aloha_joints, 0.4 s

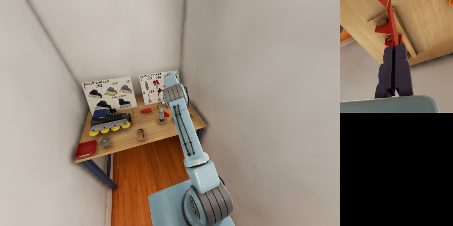R joints -2 57 -24 54 -4 86 62, 727 -93 196, 0 -1 -100, 97 -26 0, 2. Torso joints 508. Camera 19 158 742, 70 -24 -67, -32 -95 0
[-0.032, 0.992, -0.419, 0.947, -0.078, 1.502, 1.077, 0.03, 0.508]

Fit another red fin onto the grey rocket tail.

[-0.161, 1.076, -0.597, 0.819, 0.037, 1.622, 1.798, 0.00, 0.508]
